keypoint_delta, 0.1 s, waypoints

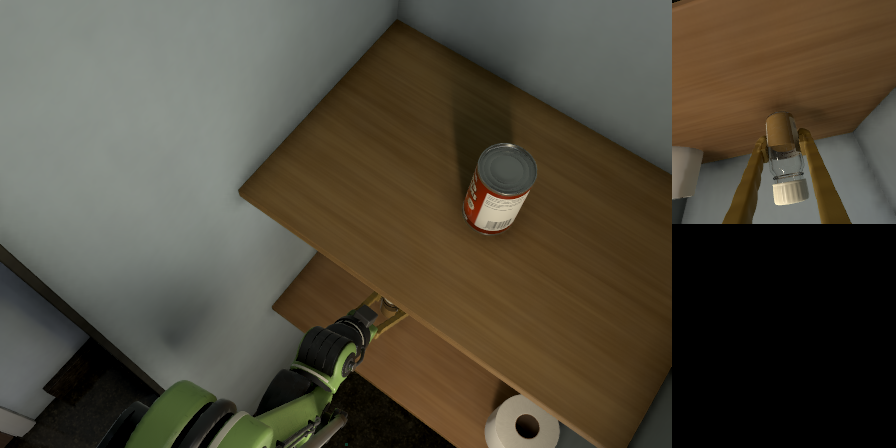R 104 1257 430, 50 65 58, -76 0 65, 41. Camera 1317, -1 90 43, 100 1 0

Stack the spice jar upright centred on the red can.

R488479483492501506505501494
